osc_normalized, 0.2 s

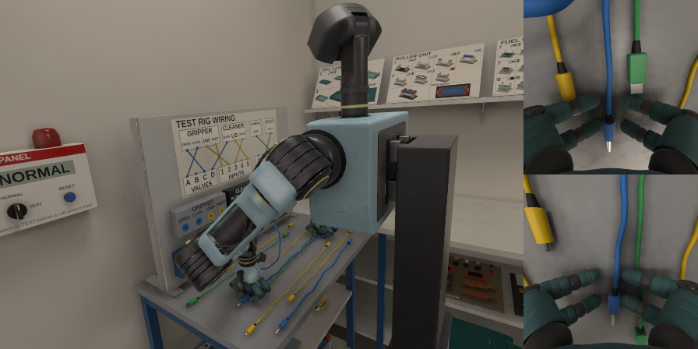R 361 -438 -8, 1 0 -100, 100 -1 1, 24, tips 19 -20 109, 19 20 109, -19 20 109, -19 -20 109. L 371 68 -7, 0 0 -100, -100 0 0, 24, tips 19 20 109, 19 -20 109, -19 -20 109, -19 20 109. Base. Camera -187 670 602, 60 -77 -23, -80 -60 -8

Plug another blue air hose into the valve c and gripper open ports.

[0.002, 0.004, -0.012, 0.000, 0.000, 0.000, 0.75, 0.000, 0.034, -0.004, 0.000, -0.032, -0.002, 0.000, -0.030, -0.001, 0.000, 0.036, -0.004, 0.001, -0.003, -0.007, 0.000, 0.000, 0.000, 0.75, 0.000, -0.034, -0.002, 0.000, 0.031, -0.001, 0.000, 0.030, -0.003, 0.000, -0.036, -0.006, 0.000, 0.000, 0.000]
